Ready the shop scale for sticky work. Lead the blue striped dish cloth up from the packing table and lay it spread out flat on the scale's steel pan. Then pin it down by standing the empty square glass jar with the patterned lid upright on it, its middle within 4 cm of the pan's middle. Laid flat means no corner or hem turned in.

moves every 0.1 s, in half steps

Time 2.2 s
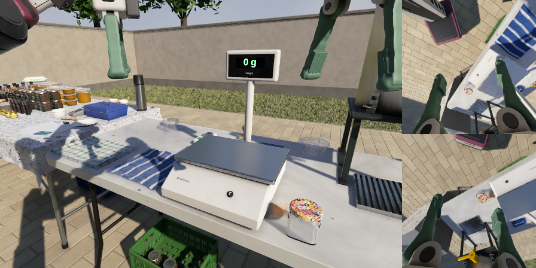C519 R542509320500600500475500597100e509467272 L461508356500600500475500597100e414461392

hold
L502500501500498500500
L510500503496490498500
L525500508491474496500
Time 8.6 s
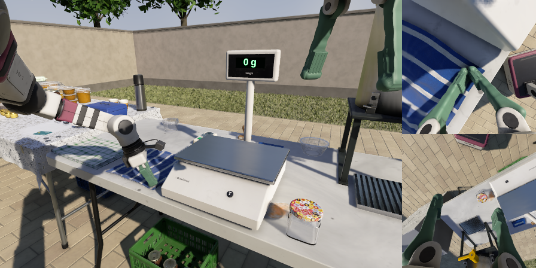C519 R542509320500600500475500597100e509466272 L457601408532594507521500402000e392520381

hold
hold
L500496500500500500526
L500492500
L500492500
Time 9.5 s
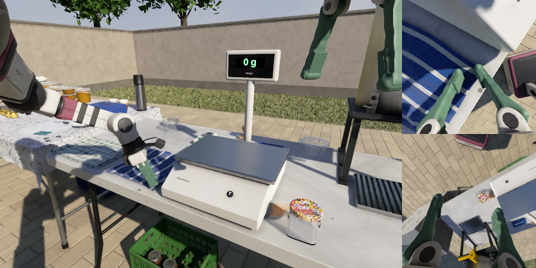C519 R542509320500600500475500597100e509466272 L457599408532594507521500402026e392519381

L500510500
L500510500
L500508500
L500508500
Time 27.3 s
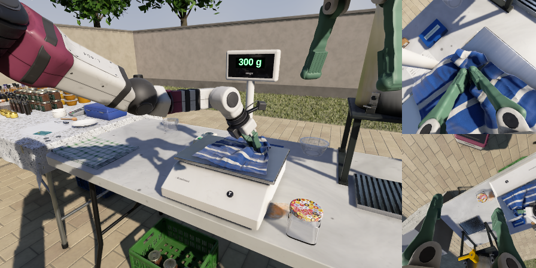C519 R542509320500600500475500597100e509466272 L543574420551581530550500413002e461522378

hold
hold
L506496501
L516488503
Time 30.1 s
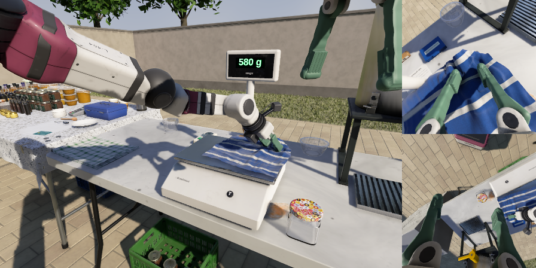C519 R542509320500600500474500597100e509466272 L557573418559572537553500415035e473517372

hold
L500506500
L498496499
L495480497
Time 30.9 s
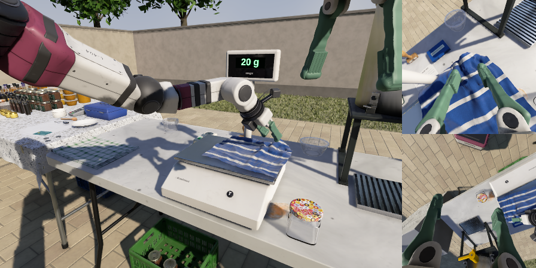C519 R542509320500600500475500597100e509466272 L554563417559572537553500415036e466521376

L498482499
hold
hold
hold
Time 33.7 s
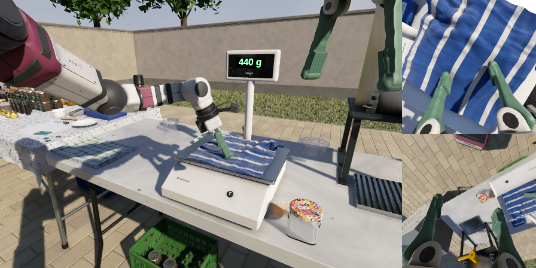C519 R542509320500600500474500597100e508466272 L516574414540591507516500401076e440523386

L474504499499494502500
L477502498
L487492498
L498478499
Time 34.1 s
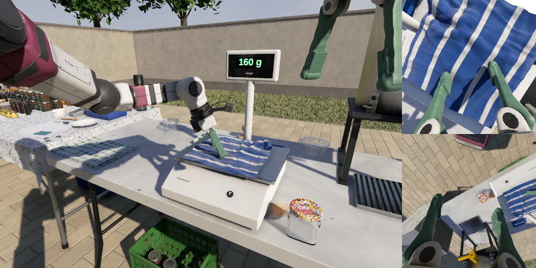C519 R542509320500600500474500597100e509466272 L512573414540591507518500402075e435523387

L503460499
L504448497
L504454495
L504468497
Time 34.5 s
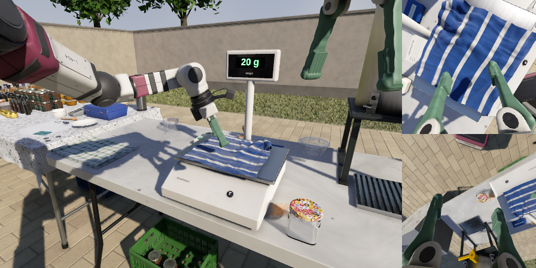C519 R542509320500600500475500597100e509466272 L513563413540591507518500402075e435519390

L501484498
L500496500
hold
hold
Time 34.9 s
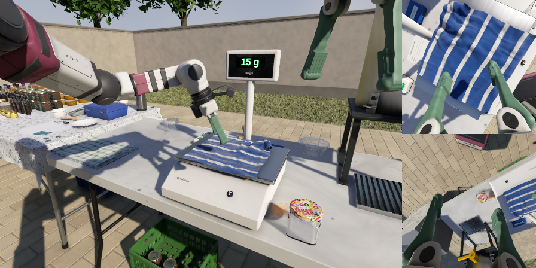C519 R542509320500600500475500597100e509466272 L513562413540592507518500402075e435518390

L512500503501494498497
L524500509503488495487
L542502518504478491500
L557504525506472487479
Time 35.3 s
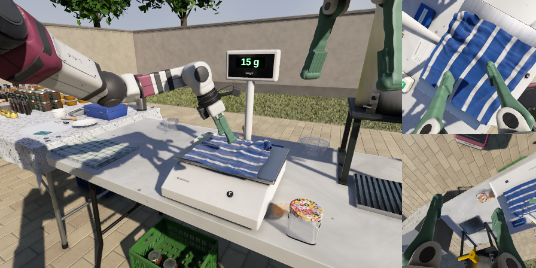C519 R542509320500600500475500597100e509466272 L520563416543589514530501405063e439519389

L562504528509468486500
L565504527509466486485
L565504527509466486500
L564504529510466485486
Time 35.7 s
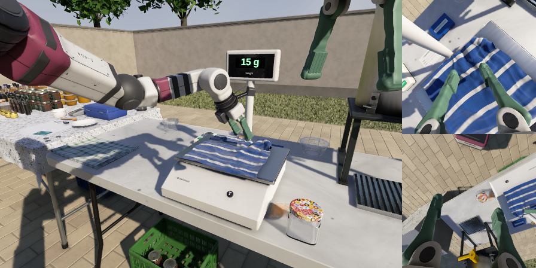C519 R542509320500600500475500597100e509466272 L532564422546584528550502413043e452520384

L564502529510466485500
L560502527509470486491
L546502520507476490500
L530500512505484494500
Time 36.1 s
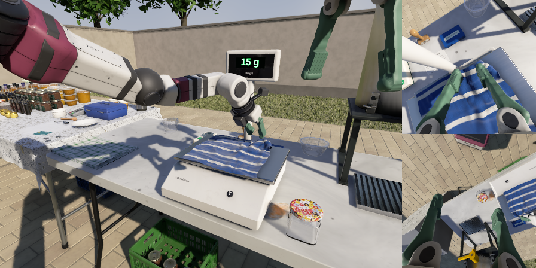C519 R543509320500600500475500597100e509466272 L546565428545578544569500428030e465517379

L514498507
L504498502501498498500
hold
hold
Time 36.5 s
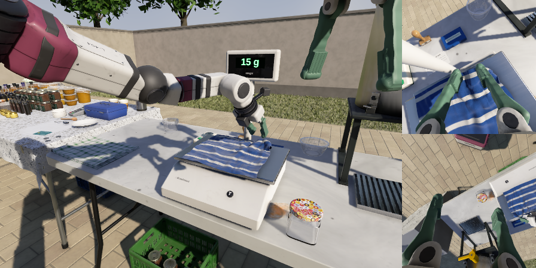C519 R542509320500600500474500597100e508466272 L547564428545577545570500429030e468515378

L499510502
L497518501
L496520503
L494520504
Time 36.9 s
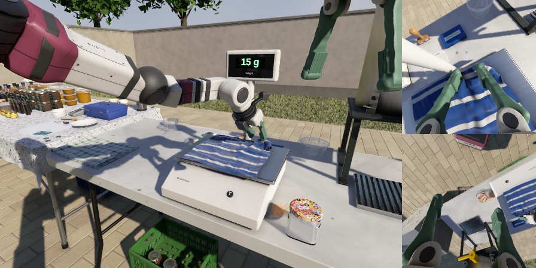C519 R542509320500600500474500597100e508466272 L546568429545577545570500429030e468516377

L492516503
L488516503
L488516503
L489514504
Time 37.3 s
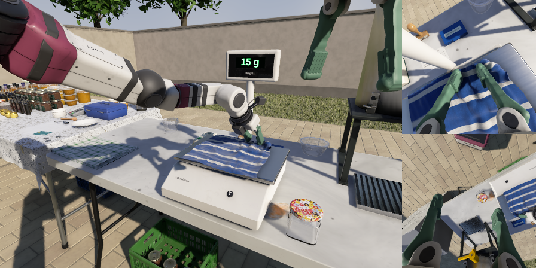C519 R542509320500600500475500597100e509466272 L544572429545577545570500429030e467517378

L492512503
L490512502
L493508501
hold
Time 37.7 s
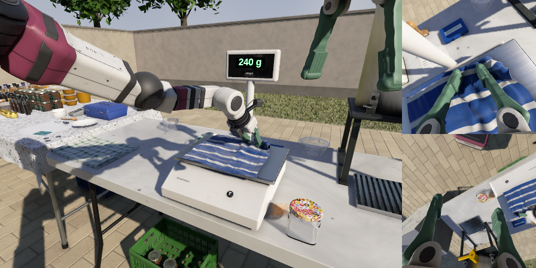C519 R542509320500600500475500597100e509466272 L543573430545577545570500429030e465519378

L500504500
hold
hold
L500500500496498498500
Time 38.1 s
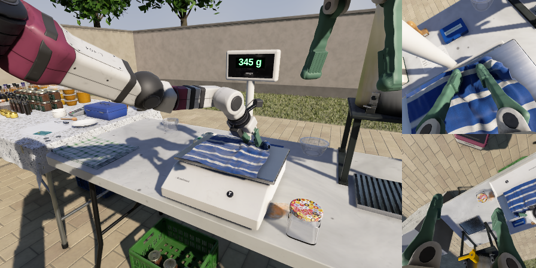C519 R542509320500600500475500597100e509466272 L543573430545577545570500429030e465518378

L500496500492496494506
L502488501488494488500
L504480502484492483511
L504480502483492485500
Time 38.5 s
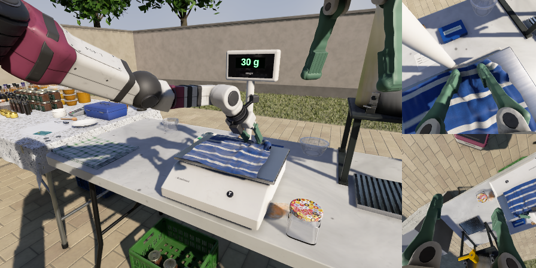C519 R542509320500600500474500597100e509466272 L543571430551577540574486434038e464518379

L504484500486492487516
L505492498488492488500
L508496497489492490511
L508500497490492493500
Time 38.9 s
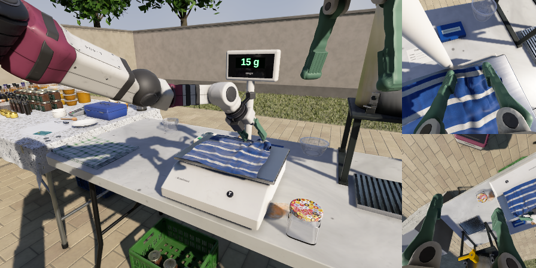C519 R542509320500600500474500597100e509466272 L544569430554576536576475439054e463517380

L508502497492492494500
L504508497
L501514498499498497500
L500510500
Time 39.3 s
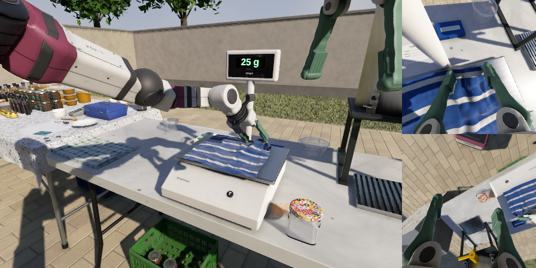C519 R542509320500600500475500597100e509466272 L545571430556575535577470444057e465517379

hold
hold
hold
L496504500501502503500
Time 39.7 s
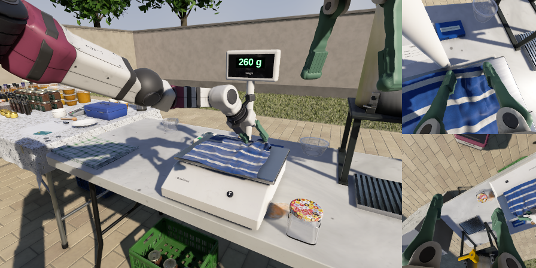C519 R542509320500600500475500597100e509466272 L545571430556575536577470443057e465517379

L493506501502504505500
L491506500505504507500
L491508500508504511500
L490508502509506513500
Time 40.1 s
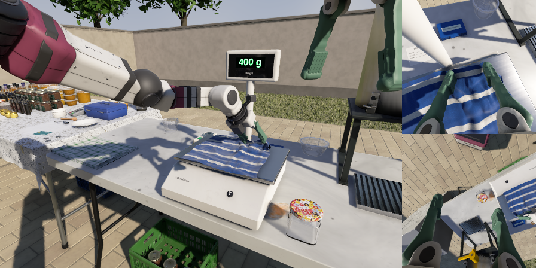C519 R542509320500600500475500597100e509466272 L544571430552577538576478439056e464517379

L488508501511506514500
L488510501513504515500
L491510500512504517500
L492510498510504516500
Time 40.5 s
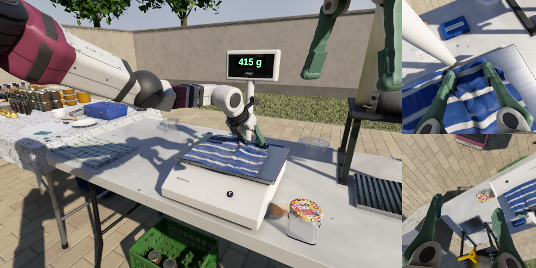C519 R542509320500600500475500597100e509466272 L542573430546578542576491435057e465518378

L494510499509504513500
hold
hold
hold
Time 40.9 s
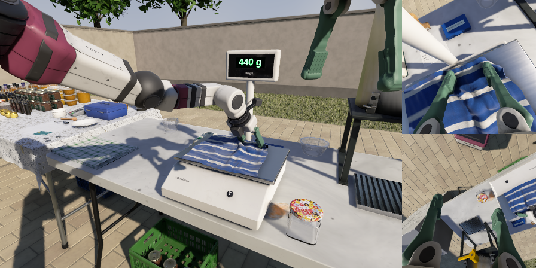C519 R542509320500600500474500597100e508466272 L541573429542579545575498434057e466518378

L504504495500502500500
L512504488501504498500
L518504482501508498500
L521504479501508498500
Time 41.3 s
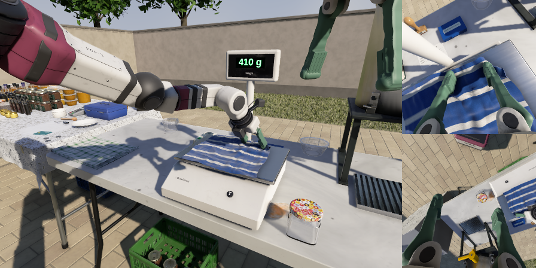C519 R542509320500600500474500597100e508466272 L544573427544578545572499431057e466519377

L525504476499508497500
L527504475499510497500
L527504475502512496500
L528504474502512496500
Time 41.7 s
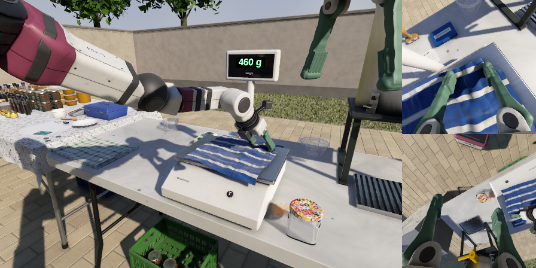C519 R542509320500600500475500597100e509466272 L550573422549576542567498425057e468519375

L529504472500512496500
L529504472499512497500
L528504474499510497500
L527504475500510496500
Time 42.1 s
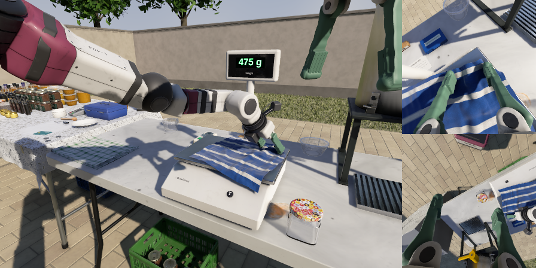C519 R542509320500600500475500597100e509466272 L556573416554575538560497420057e471519372

L525504476500510496500
L522504477499510497500
L520504481499508497500
L517502484499506497500
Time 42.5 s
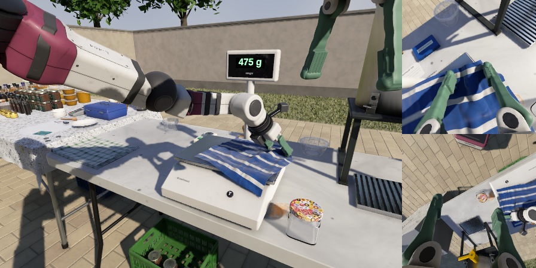C519 R542509320500600500475500597100e509466272 L560573412558573535555497416057e474518370

L510496489501502498500
L504486497501496498490
L497472505502492496483
L493464510503488495477
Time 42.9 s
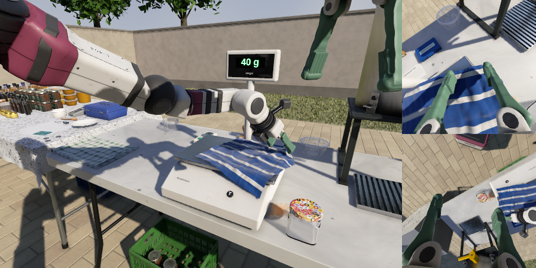C519 R543509320500600500475500597100e509466272 L561570411558572537557497418057e473520371

L493470505503490495500
L498480499503494495500
hold
hold
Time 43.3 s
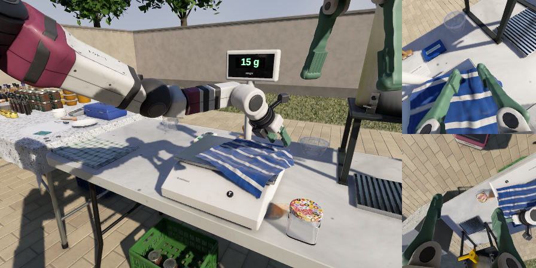C519 R542509320500600500474500597100e508466272 L560565412559569542561496421034e470522371

L500500500
hold
L501500498500500500506
L509504491503504499500
L519510483504510497500
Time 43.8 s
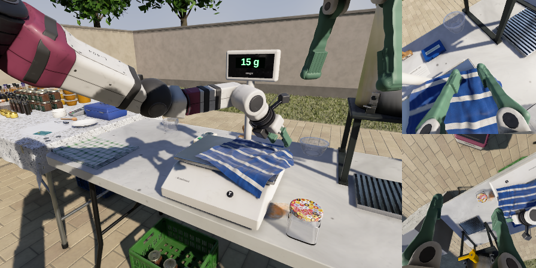C519 R542509320500600500474500597100e508466272 L561566411559569542560496420034e471522371

L519520483502512496500
L514526489502510496500
L508528493
L504526495501502498500
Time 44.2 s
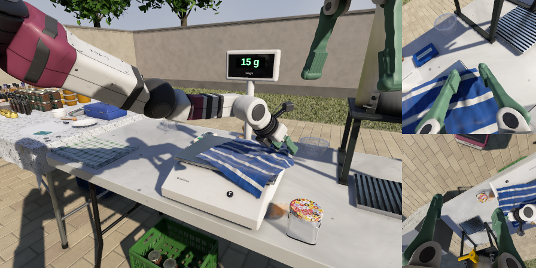C519 R542509320500600500475500597100e509466272 L564571409563567538555496416040e473521369

L505516494502504501500
L506506487
L506504487500504500500
L505504489
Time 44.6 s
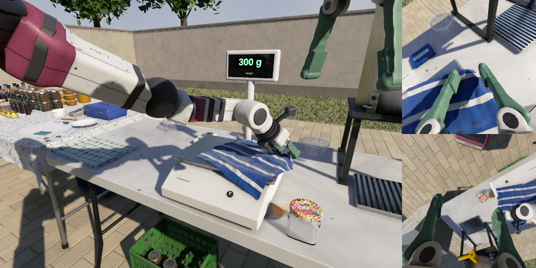C519 R542509320500600500475500597100e509466272 L565573407564567538553497415040e475521367

hold
L498504499
L494504504497498501500
L491504509496496503500
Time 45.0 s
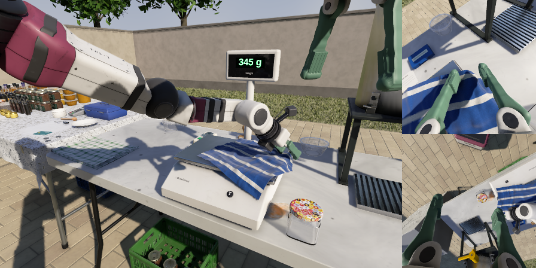C519 R542509320500600500475500597100e509466272 L566573406565567537552497415040e475521367

L489504513496494503500
L488504516496492503500
L487504518496492503500
L487504518495492502500
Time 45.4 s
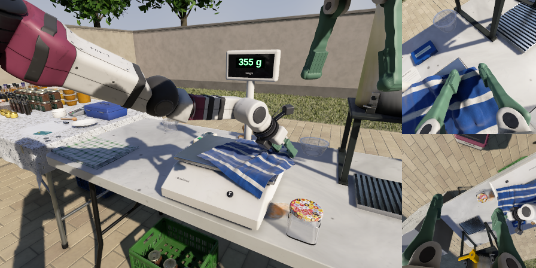C519 R542509320500600500475500597100e509466272 L564573409562568539556496417040e475520368

L487504518496490503500
L487504518496490503500
L488504516496492503500
L488504516497492505500
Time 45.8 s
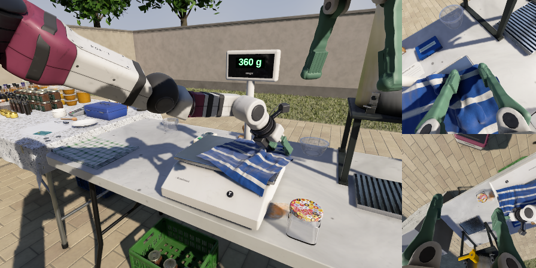C519 R542509320500600500474500597100e508466272 L562573412559570541561495421040e475519369

L488506516499492506500
L489506514504494506500
L491504509502496505500
L496504505
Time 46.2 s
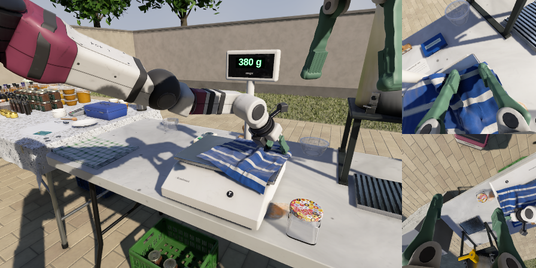C519 R542509320500600500474500597100e508466272 L560573415554572544565499424040e476517369

hold
hold
hold
hold
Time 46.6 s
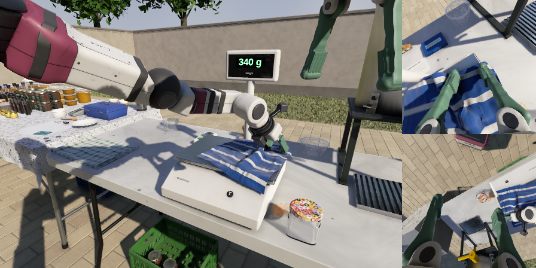C519 R542509320500600500474500597100e508466272 L559573416554572544565499424040e476516369

L502504496500500500500
L506504492501504498500
L511504487499506497500
L512504484499508497500
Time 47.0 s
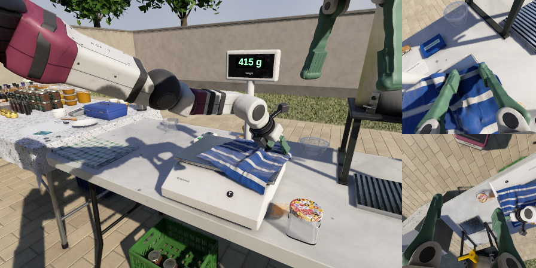C519 R542509320500600500474500597100e509466272 L561573414555571543563498422040e476517369

L514504480499510497500
L514504480499510497500
L513502482497510496500
L510502485497508496500
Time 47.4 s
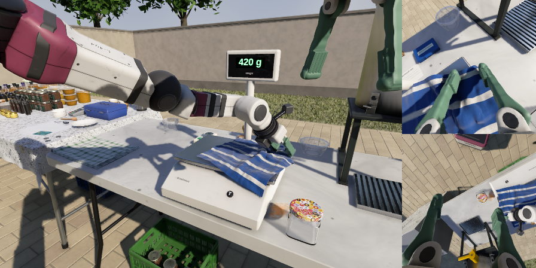C519 R542509320500600500475500597100e509466272 L564573410560570539557497418040e477518368

L504494491499506497500
L498484495500504500505
L485468495500506504500
L470460492498510508515
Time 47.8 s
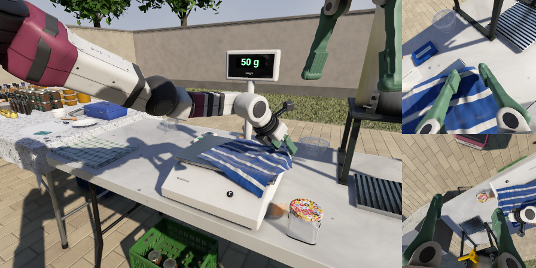C519 R543509320500600500475500597100e509466272 L563569409561571536553497416040e473521370

L460462487497512510500
L457468484498512513500
L472482489498508508500
L493494497498504504500
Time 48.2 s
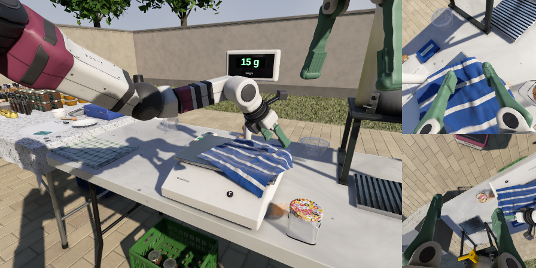C519 R542509320500600500474500597100e509466272 L555563406558575531547500412055e465524374

hold
hold
hold
L489502499499504502503
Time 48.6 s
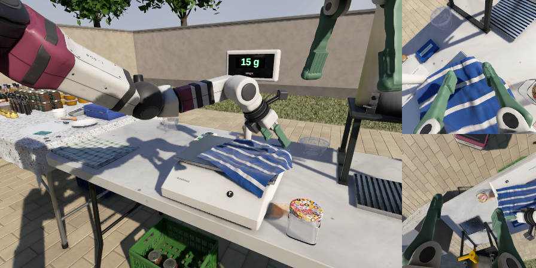C519 R542509320500600500474500597100e508466272 L555563406558576530546500411055e465524374

L479504501499510506506
L465506503497520510500
L451506505496526513511
L444508506497530516500
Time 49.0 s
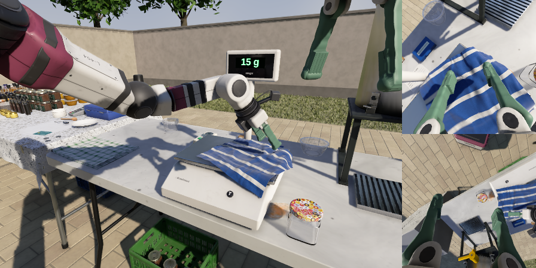C519 R542509320500600500475500597100e509466272 L548564407556580521534501406060e460524378

L444510506497532516511
L444510506497530516500
L442510505497530516506
L446512505495528515500
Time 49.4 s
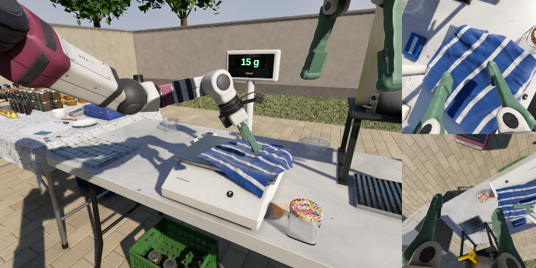C519 R542509320500600500474500597100e509466272 L535566408549587507511502401075e453522383

L454514504496526513500
L468522502497518510500
L482528500499510506500
L493530501
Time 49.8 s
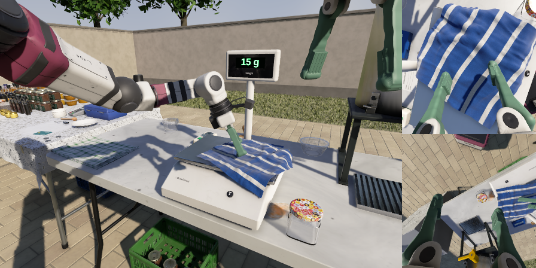C519 R542509320500600500475500597100e509466272 L527571409542591498496500400076e450522384

L497526501
L492516503500496500500
L488504507500492500500
L481504511499490502500
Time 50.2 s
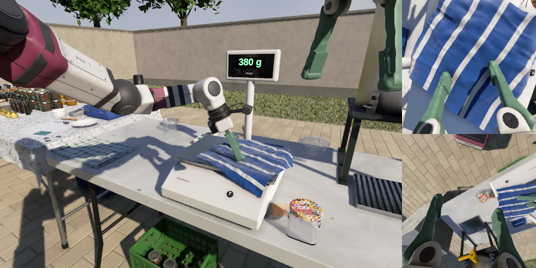C519 R542509320500600500475500597100e509466272 L526574409542591499498500400076e449523384

L481504513499488502500
L479504512500488500500
L479504512500488500500
L476504513499488502500
